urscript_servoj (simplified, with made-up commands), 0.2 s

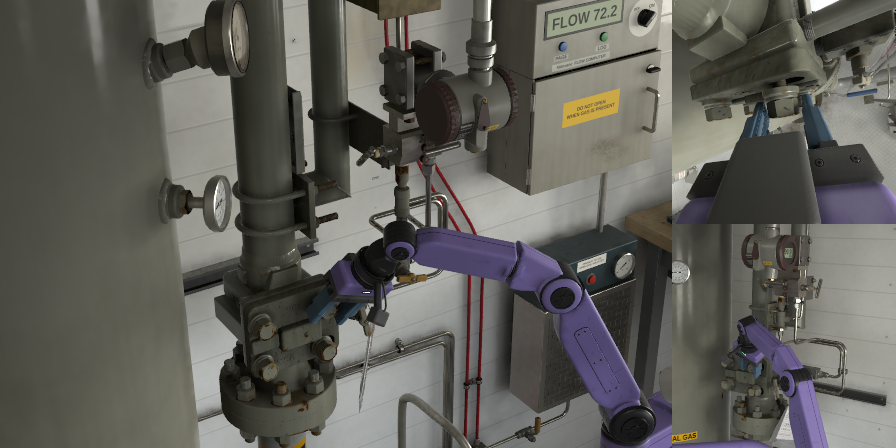R joints -50 31 23 51 -22 74 70, 580 193 1312, 60 -17 -78, -66 -66 -36, 43. Camera 150 1709 2285, 23 -86 -46, -97 -25 -3
servoj([-0.8756, 0.5435, 0.3934, 0.8887, -0.3764, 1.3001, 1.2188])
rq_move(138)

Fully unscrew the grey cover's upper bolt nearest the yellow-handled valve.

servoj([-0.9340, 0.6552, 0.2597, 1.1509, -0.3112, 0.9966, 1.3002])
